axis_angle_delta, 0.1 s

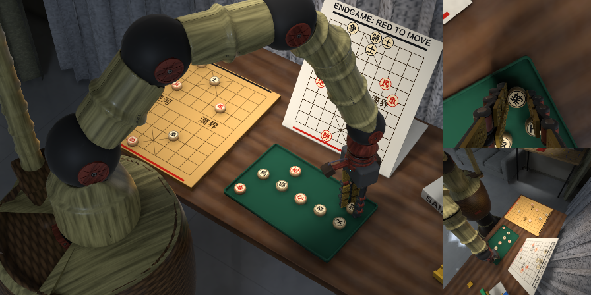R 620 -70 26, 0 0 -100, -16 -99 0, 28. Base. Camera -164 -852 1449, 32 58 -75, 86 -51 -3

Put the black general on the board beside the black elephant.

position: 0.0 0.1 0.4; rotation: 0.76 -0.65 0.03 0.1; gripper: 0.0
base: 0.0 0.0 0.0
